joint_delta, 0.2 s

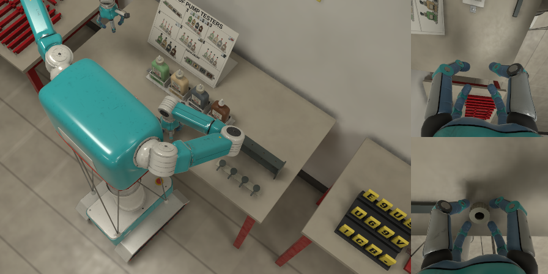R joints 60 30 -84 123 58 -88 -125, 257 -78 23, 0 0 -100, -63 -78 0, 50, tips 0 -32 123, 32 0 123, 0 32 123, -32 0 123. L joints 86 94 -73 125 -73 88 -70, 351 362 277, -1 1 -100, -49 -87 0, 50, tips 0 31 123, 31 0 123, 0 -32 123, -32 0 123. Torso joints 473. Base. Camera -311 -728 1796, 33 26 -91, 69 -72 4

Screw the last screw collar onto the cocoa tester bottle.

R496499495496493505499500t500500500i500500500m500500500r499500500 Lt500500500i500500500m500501500r499500500 B500500500
